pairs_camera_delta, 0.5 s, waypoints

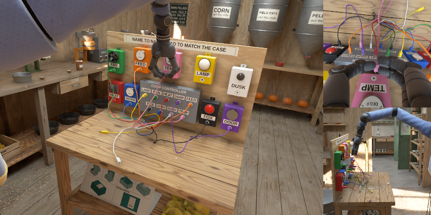R 12 -148 1036, 2 81 59, -92 -21 33, 3, tips 0 -14 159, 15 9 162, -15 13 163. Base. Camera 542, 8 -93 -37

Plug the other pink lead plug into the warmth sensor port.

position x=+8 y=-8 z=+5 rotation rx=+0.7 ry=+0.9 rz=+0.1 grip=-3 thumb thumb_x=+0 thumb_y=+16 thumb_z=-10 index index_x=+0 index_y=-14 index_z=-9 middle middle_x=+0 middle_y=-16 middle_z=-10 | base forward=+0 left=+0 turn_left=+0.0
